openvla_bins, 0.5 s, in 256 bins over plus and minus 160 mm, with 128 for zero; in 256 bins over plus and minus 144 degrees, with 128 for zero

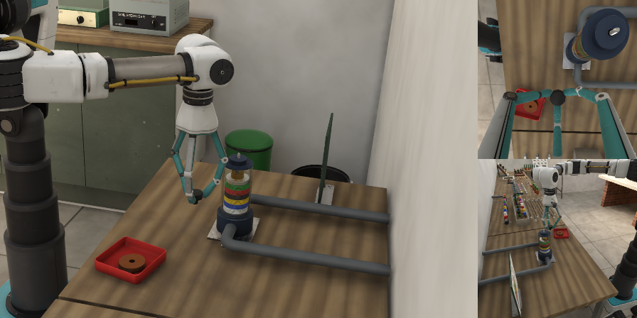R -92 71 1274, -6 91 41, 76 31 -57, 28, tips 0 -19 199, 18 10 199, -19 11 200. Base. Camera 739, 5 -91 -41

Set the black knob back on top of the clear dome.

167 57 137 129 108 118 19 128 128 128 128 128 128 128 128 128 128 128 128
